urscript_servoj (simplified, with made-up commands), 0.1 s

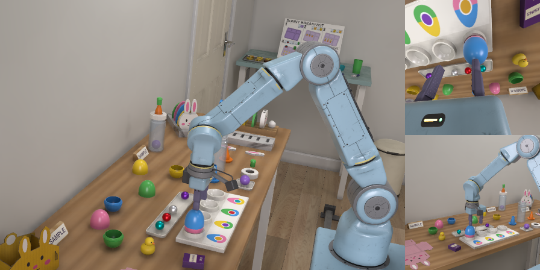R joints -12 26 11 109 -20 52 14, 498 167 96, 1 1 -100, 2 100 1, 57. Torso joints 479. Base. Camera 210 1391 750, 22 -91 -34, -96 -27 10
servoj([-0.2112, 0.4582, 0.1970, 1.9032, -0.3562, 0.9131, 0.2530])
rq_move(55)
set_torso([0.479])
set_base([0.000, 0.000, 0.0000])

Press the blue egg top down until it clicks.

servoj([-0.2165, 0.4622, 0.1933, 1.9021, -0.3626, 0.9184, 0.2570])
set_torso([0.478])
